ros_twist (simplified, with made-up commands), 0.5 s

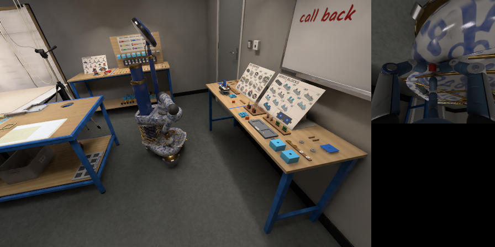R 131 -156 269, 10 24 -97, -65 75 12, 28, tips 0 -22 133, 19 11 133, -19 11 133. Base. Camera 665 -1417 1392, -23 82 -53, 97 21 -9

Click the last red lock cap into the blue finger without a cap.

twist: {linear: {x: 0.000, y: -0.001, z: -0.001}, angular: {x: 0.00, y: 0.00, z: 0.00}}
gripper: {position: 0.012}
thumb: {thumb_x: 0.000, thumb_y: 0.018, thumb_z: 0.001}
index: {index_x: -0.014, index_y: -0.008, index_z: 0.000}
middle: {middle_x: 0.016, middle_y: -0.009, middle_z: 0.000}
cmd_vel: {linear: {x: 0.000, y: 0.000}, angular: {z: 0.000}}
